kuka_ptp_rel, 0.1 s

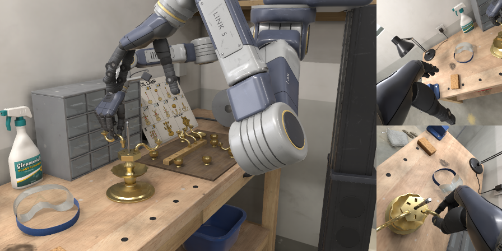R joints 10 77 -86 53 95 -63 -37, 574 19 189, -7 -14 -99, 25 95 -16, 0, tips 16 37 124, 16 56 125, 7 45 63, -10 43 56, -22 41 51. L joints -92 -66 147 124 82 -115 15, 322 373 413, 0 0 -100, -100 0 0, 96, tips 15 12 123, 21 -106 124, 4 -106 125, -13 -107 122, -28 -104 102. Torso joints 761. Base. Camera 47 1016 536, 27 -92 -28, -96 -28 0

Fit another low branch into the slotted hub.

R: PTP_REL {A1 0.26, A2 -0.65, A3 -0.16, A4 0.36, A5 -0.51, A6 0.77, A7 -0.14}
L: PTP_REL {A1 -0.03, A2 -0.05, A3 0.02, A4 0.05, A5 0.04, A6 -0.02, A7 0.10}
